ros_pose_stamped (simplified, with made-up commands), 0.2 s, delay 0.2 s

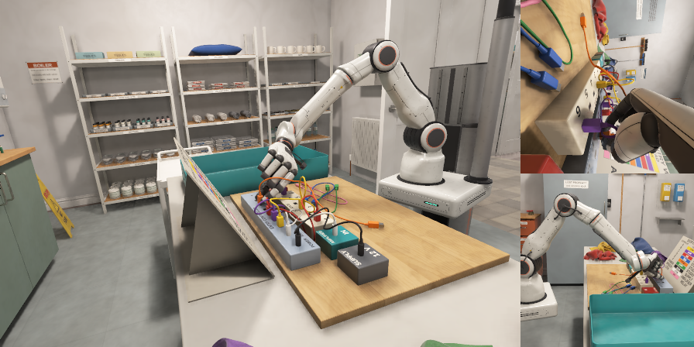R 755 -119 79, 78 -3 -63, 23 94 24, 0, tips 15 61 173, 25 87 178, 9 64 89, -14 61 79, -31 59 72. Base. Camera 1194 536 388, -53 -80 -29, -82 57 -6
pose: {position: {x: 0.7547, y: -0.1189, z: 0.0794}, orientation: {x: 0.157, y: 0.889, z: 0.057, w: 0.426}}
gripper: {position: 0.0000}
thumb: {thumb_x: 0.0154, thumb_y: 0.0608, thumb_z: 0.1735}
index: {index_x: 0.0253, index_y: 0.0870, index_z: 0.1784}
middle: {middle_x: 0.0094, middle_y: 0.0638, middle_z: 0.0886}
ring: {ring_x: -0.0141, ring_y: 0.0611, ring_z: 0.0793}
little: {little_x: -0.0310, little_y: 0.0593, little_z: 0.0720}
base: {forward: 0.0000, left: 0.0000, turn_left: 0.000}

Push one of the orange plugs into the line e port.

pose: {position: {x: 0.7551, y: -0.1179, z: 0.0808}, orientation: {x: 0.155, y: 0.891, z: 0.053, w: 0.424}}
thumb: {thumb_x: 0.0258, thumb_y: 0.0896, thumb_z: 0.1601}
index: {index_x: 0.0287, index_y: 0.0505, index_z: 0.1624}
middle: {middle_x: 0.0094, middle_y: 0.0630, middle_z: 0.0892}
ring: {ring_x: -0.0143, ring_y: 0.0615, ring_z: 0.0789}
little: {little_x: -0.0304, little_y: 0.0593, little_z: 0.0720}
base: {forward: 0.0000, left: -0.0001, turn_left: 0.000}
